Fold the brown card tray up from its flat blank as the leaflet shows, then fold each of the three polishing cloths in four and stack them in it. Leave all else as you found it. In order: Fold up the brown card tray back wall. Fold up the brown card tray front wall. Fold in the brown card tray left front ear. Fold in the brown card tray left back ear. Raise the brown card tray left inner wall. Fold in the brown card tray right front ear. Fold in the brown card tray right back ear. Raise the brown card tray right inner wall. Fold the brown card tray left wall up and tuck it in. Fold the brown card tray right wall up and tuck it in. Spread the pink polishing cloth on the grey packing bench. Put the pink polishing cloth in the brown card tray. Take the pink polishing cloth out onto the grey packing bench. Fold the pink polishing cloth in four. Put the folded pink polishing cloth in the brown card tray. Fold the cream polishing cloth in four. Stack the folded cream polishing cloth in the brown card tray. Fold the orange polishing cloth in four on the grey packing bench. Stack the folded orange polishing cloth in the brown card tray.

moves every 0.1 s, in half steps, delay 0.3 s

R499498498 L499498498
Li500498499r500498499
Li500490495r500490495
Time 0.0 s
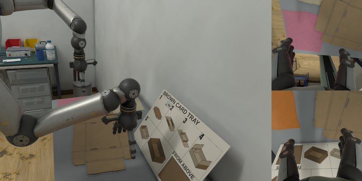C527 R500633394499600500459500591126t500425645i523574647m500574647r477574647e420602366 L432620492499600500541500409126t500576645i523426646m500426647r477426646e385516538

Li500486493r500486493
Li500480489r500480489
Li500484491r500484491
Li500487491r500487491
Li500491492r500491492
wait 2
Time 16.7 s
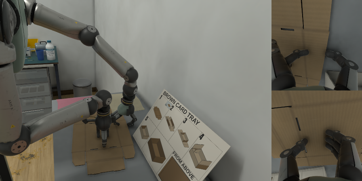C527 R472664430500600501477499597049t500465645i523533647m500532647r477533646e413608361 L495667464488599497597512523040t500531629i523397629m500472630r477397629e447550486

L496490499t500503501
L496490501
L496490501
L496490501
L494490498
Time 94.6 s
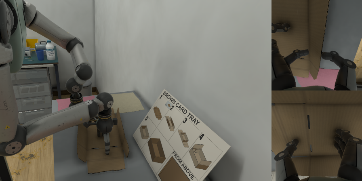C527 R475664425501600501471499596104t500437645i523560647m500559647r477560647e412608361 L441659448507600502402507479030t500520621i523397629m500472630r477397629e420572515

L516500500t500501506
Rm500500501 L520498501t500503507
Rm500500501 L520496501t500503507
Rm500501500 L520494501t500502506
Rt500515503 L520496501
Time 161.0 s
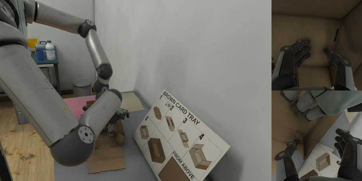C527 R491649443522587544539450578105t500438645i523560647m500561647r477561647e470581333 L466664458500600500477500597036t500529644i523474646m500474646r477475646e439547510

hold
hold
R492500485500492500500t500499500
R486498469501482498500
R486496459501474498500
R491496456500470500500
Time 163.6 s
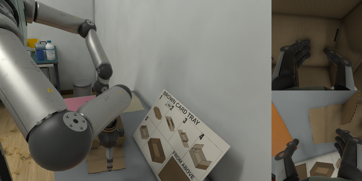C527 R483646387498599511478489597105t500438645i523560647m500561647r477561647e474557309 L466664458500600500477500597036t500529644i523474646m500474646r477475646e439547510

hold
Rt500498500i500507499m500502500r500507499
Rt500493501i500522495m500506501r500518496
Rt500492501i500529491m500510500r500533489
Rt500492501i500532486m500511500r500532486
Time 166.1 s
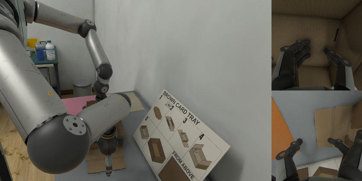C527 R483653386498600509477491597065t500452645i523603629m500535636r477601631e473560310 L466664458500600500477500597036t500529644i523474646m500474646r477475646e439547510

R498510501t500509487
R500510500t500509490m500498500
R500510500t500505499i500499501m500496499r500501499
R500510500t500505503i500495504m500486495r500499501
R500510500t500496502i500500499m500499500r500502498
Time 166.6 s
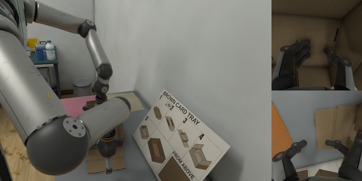C527 R483657385498600509477490597043t500468630i523603629m500529631r477601631e472561310 L466664458500600500477500597036t500529644i523474646m500474646r477475646e439547510

R499512502t500500497i500501499m500503501r500502498
R499512502t500501497
R498510499r500503497
R498510499t500502499r500503497
R500510500
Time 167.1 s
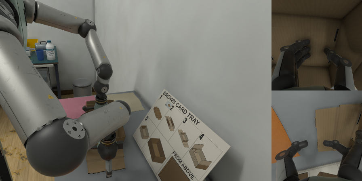C527 R484660385498600509477490597040t500468630i523602629m500526630r477600631e472562311 L466664458500600500477500597036t500529644i523474646m500474646r477475646e439547510

R499510502
R499510502
R499510502
R500510500
R500512500
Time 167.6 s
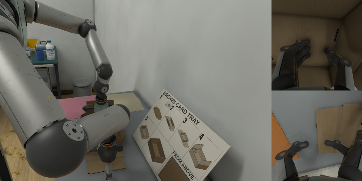C527 R483663385498600509476490597040t500470629i523603629m500528630r477600631e471563311 L466664458500600500477500597036t500529644i523474646m500474646r477475646e439547510

R499512502
R499510502
hold
hold
hold
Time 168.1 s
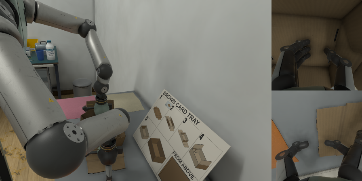C527 R484666385498600509476490597040t500470629i523603629m500528630r477600631e471564312 L466664458500600500477500597036t500529644i523474646m500474646r477475646e439547510

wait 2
R498502506e505498504
R497504512
R496504513
R496504513
R496504513
R496502513
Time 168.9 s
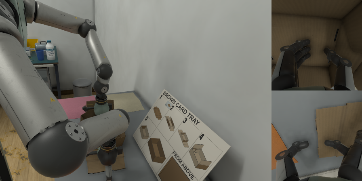C527 R483667386498600509477490597040t500470629i523603629m500528630r477600631e471565313 L466664458500600500477500597036t500529644i523474646m500474646r477475646e439547510

R497500510
R499500504
hold
hold
hold
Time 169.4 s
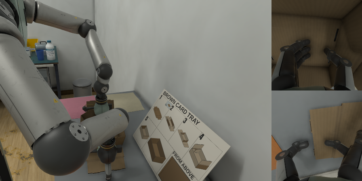C527 R483668389498600509477490597040t500470629i523603629m500528630r477600631e472566315 L466664458500600500477500597036t500529644i523474646m500474646r477475646e439547510

R499500502
hold
R499502502
hold
R497502503
R498502506
R498502508
R498502508
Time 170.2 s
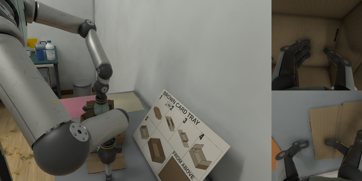C527 R483668389498600509477490597040t500470629i523603629m500528630r477600631e472567315 L466664458500600500477500597036t500529644i523474646m500474646r477475646e439547510

R498500508
R498500508
hold
R498500506
R496500507
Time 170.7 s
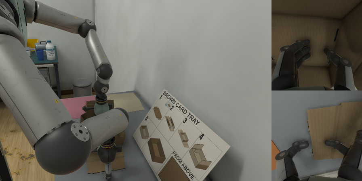C527 R482668390498600509476491597040t500470629i523602629m500528630r477600631e472567316 L466664458500600500477500597036t500529644i523474646m500474646r477475646e439547510

hold
R498500506t500500501
R498500506
R498500508
R498502508
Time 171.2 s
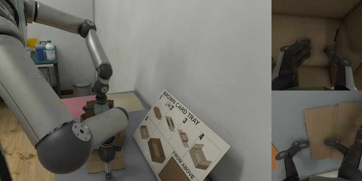C527 R482668392498600509476491597040t500470629i523602629m500528630r477600631e472568317 L466664458500600500477500597036t500529644i523474646m500474646r477475646e439547510

hold
R499500504
hold
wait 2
R498500506
hold
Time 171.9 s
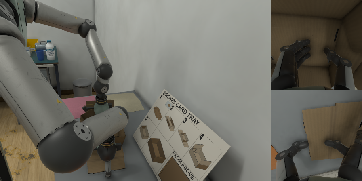C527 R482668392498600509477491597040t500470629i523602629m500528630r477600632e472568318 L466664458500600500477500597036t500529644i523474646m500474646r477475646e439547510

R498500508
hold
Rt500502500
R498502506
Rt500503499
R498502508
Rt500504499
hold
R498500506t500505499
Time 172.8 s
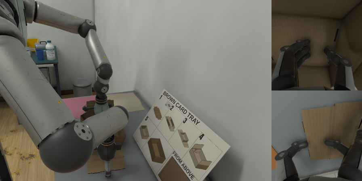C527 R482668393498600509477491597042t500468629i523602629m500528630r477600632e472569318 L466664458500600500477500597036t500529644i523474646m500475646r477475646e439547510

hold
R498498508t500506499
R498496508
hold
R498494508t500507498r500504496
hold
R498494508t500508498r500502498
R498492508r500504496
R498492508r500504496
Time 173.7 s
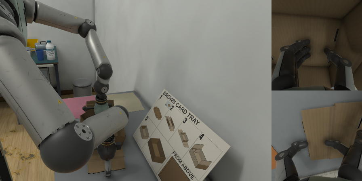C527 R482667393498600509477491597042t500468630i523602629m500528630r477600632e473568318 L466664458500600500477500597036t500529644i523474646m500475646r477475646e439547510

R498494508t500508497r500505495
R497494510r500506494
Rt500508497
R498496508r500504496
Rt500508496r500504496
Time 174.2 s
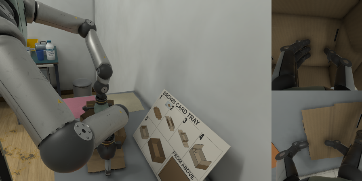C527 R482666392498600509477491597041t500469630i523602629m500528630r477600632e473568318 L466664458500600500477500597036t500529644i523474646m500475646r477475646e439547510

hold
hold
R497500512
R496500513
hold
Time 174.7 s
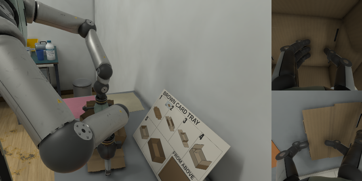C527 R482666392498600509477491597039t500471629i523602629m500528630r477600631e473568318 L466664458500600500477500597036t500529644i523474646m500475646r477475646e439547510

R496498513
Rr500504497
R496498513
R496498515r500502498
R496496515500500500500
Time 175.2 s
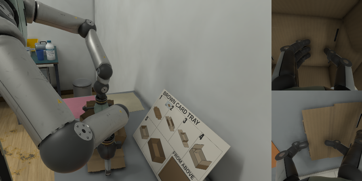C527 R482666392498600509477491597040t500470629i523602629m500528630r477601631e473568318 L466664458500600500477500597036t500529644i523474646m500475646r477475646e439547510

R496492515498500499500t500509497
R496492515496500499500
R495492517
R495492517498500499500t500510496
R496492515498500499500t500511496
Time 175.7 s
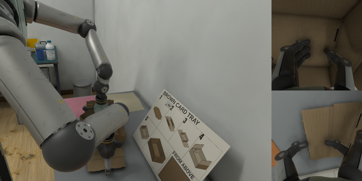C527 R482665393499600506477494597041t500469629i523602629m500528630r477603629e474569320 L466664458500600500477500597036t500529644i523474646m500475646r477475646e439547510

R495492517496500499500
R495492517
R495492517498500499500t500512495
R495494517498500499500
R495494517496500499500
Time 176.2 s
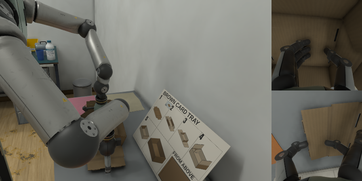C527 R482664393500600502477498597041t500469630i523602629m500528630r477603629e475569322 L466664458500600500477500597036t500529644i523474646m500475646r477475646e439547510

R495492517t500513495
R495492517498500499500
R495494517498500499500t500513495
R495494517498500499500
R495494517498500499500t500513495
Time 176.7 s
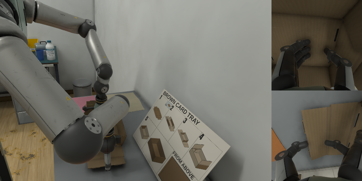C527 R482662394501600499477501597041t500469629i523602629m500528630r477603629e476570326 L466664458500600500477500597036t500529644i523474646m500475646r477475646e439547510

R495494517496498499500i500501499
R495496517t500513495
R495496517498500499500t500513495
R495496517498500499500
R495494517498500499500
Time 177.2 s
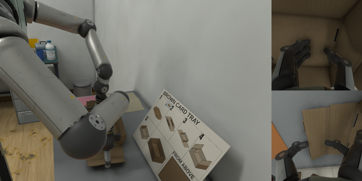C527 R481661394502600495477505597040t500470629i523602629m500528630r477603629e478570329 L466664458500600500477500597036t500529644i523474646m500475646r477475646e439547510

R496496515498500499500
hold
Ri500501499
Rt500510497
hold
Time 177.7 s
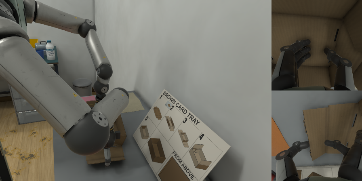C527 R481659395502600492477509597038t500472627i523602629m500528630r477603629e479571332 L466664458500600500477500597036t500529644i523474646m500475646r477475646e439547510

Rt500510498
Rt500509498i500501500
R496500513
R494498515500500500500t500509498
R493496517498500499500
R493496519496500501500t500508499
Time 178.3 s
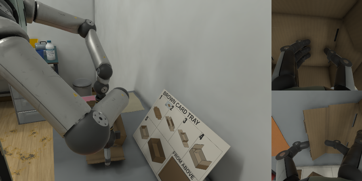C527 R481659395502600492477509597038t500472628i523603629m500528630r477603629e479571332 L466664458500600500477500597036t500529644i523474646m500475646r477475646e439547510

R495496517496500501500
R493496517498500499500
R493496517498500499500t500508498
R494498515496500499500t500508498i500503497
R494498515496500499500
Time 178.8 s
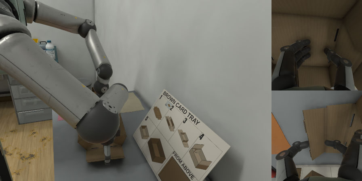C527 R481658397503599488477513596039t500471629i523601631m500528630r477603629e484566338 L466664458500600500477500597036t500529644i523474646m500475646r477475646e439547510

R494498515496500499500
R494498515t500507498i500502498
R494498515498500501500
R494498515496500501500t500506499i500503497
R494500513496500499500t500505499i500504496
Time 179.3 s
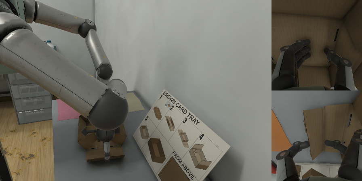C527 R480656399504599484477517596038t500472628i523600631m500528630r477602629e489562344 L466664458500600500477500597036t500529644i523474646m500475646r477475646e439547510

R494500513496502499500i500505495
R494500513496502499500t500504500i500504496
R494500513496500499500t500503500i500503498
R494500513496500499500i500503497
Rt500502500i500503497
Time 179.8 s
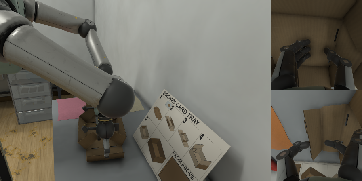C527 R480655401505598479478522595037t500473628i523600631m500528630r477602629e492558352 L466664458500600500477500597036t500529644i523474646m500475646r477475646e439547510

R496502507
Rt500501500i500502498
Rt500501501
Rt500500501
hold
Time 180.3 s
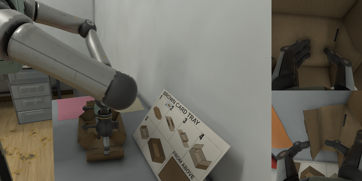C527 R480655402506597477478523595037t500473628i523603629m500528630r477603629e493556356 L466664458500600500477500597036t500529644i523474646m500475646r477475646e439547510

hold
Rt500501500e506488508
hold
hold
Ri500500501
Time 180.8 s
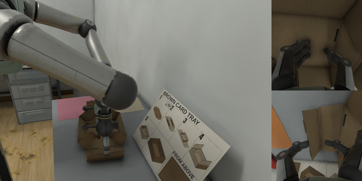C527 R480655402506597478478523595039t500471629i523603628m500528630r477602629e494555356 L466664458500600500477500597036t500529644i523474646m500475646r477475646e439547510

hold
R498500508
R496500513e503492518
R496500515i500498501e506486522
R496500513i500499501e505488520
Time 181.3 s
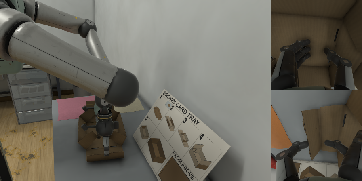C527 R479655403506597478478523595040t500470629i523602630m500528630r477602629e494554357 L466664458500600500477500597036t500529644i523474646m500475646r477475646e439547510

R496500513i500503497e504488522
R494502513i500504497e503490518
R494502513t500503500i500504496e503490519
R496502513i500503497e504490516
R497502512506500502500t500503500e503490503
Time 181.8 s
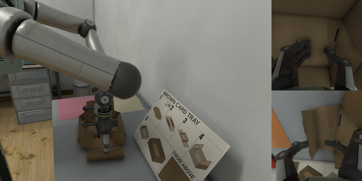C527 R479654405506597477478523595040t500470629i523600631m500528630r477603629e496551362 L466664458500600500477500597036t500529644i523474646m500475646r477475646e439547510

R497500512510500503500i500501499e505486491
R497500510510500503500e505484489
R498500508510500503500t500501500e504488487
R497498510510500503500t500499500e503492482
R497498510510500503500t500498500
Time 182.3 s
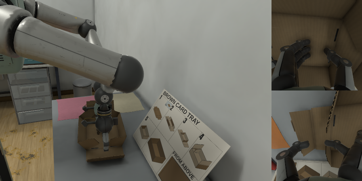C527 R478654409504598483477517596038t500472629i523603629m500528630r477603629e497547363 L466664458500600500477500597036t500529644i523474646m500475646r477475646e439547510

R497500510510500503500
R497500510510500503500
R497500510510500503500
R497500510510500503500
R497500510510500503500
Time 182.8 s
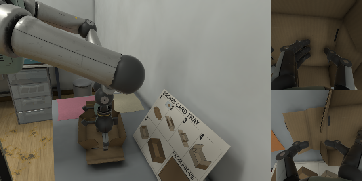C527 R477654411502600491477509597039t500471629i523603629m500528630r477603629e497546358 L466664458500600500477500597036t500529644i523474646m500475646r477475646e439547510

R498500508510500503500e495510474
R495502509510500503500
R496502507510500503500
R499502510510500503500
R500502508508500502500
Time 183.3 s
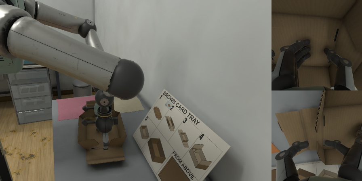C527 R477654414500600500477500597040t500470629i523603629m500528630r477603629e496548352 L466664458500600500477500597036t500529644i523474646m500475646r477475646e439547510

hold
R498500501502500501500
hold
hold
hold
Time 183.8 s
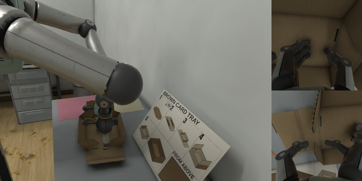C527 R476655415499600506477494597040t500470629i523603629m500528630r477603629e496548349 L466664458500600500477500597036t500529644i523474646m500475646r477475646e439547510

R501482498502500501500
R501466496504500501500
R501458496504500501500 L496522501
R500460494506500502500
R504470476513500504500
R509484461521500506500
